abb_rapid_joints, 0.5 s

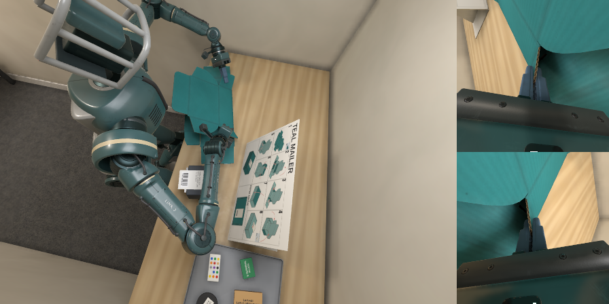R joints 65 58 -85 133 51 -41 -54, 389 -60 826, 38 65 -66, 50 45 74, 2. L joints 71 74 -86 105 127 -50 -147, 437 228 826, 14 -74 -66, -32 59 -74, 2. Torso joints 288. Base. Camera 269 -506 1655, 12 39 -92, 98 -19 4
T_ROB_R: MoveAbsJ [64.7,57.6,-85.2,133.0,50.5,-40.8,-53.5], vmax, fine, tool0;
T_ROB_R: g_MoveTo 2.2;
T_ROB_L: MoveAbsJ [71.4,73.9,-86.5,105.3,126.9,-49.8,-146.9], vmax, fine, tool0;
T_ROB_L: g_MoveTo 2.1;
Set_torso [287.9];
Set_base [0.0,0.0,0.0];

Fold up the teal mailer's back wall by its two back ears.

T_ROB_R: MoveAbsJ [65.3,58.4,-84.4,130.2,61.0,-36.9,-53.3], vmax, fine, tool0;
T_ROB_R: g_MoveTo 0.4;
T_ROB_L: MoveAbsJ [71.9,71.4,-86.2,101.4,130.3,-54.2,-140.1], vmax, fine, tool0;
T_ROB_L: g_MoveTo 0.0;
Set_base [-0.1,0.0,0.0];
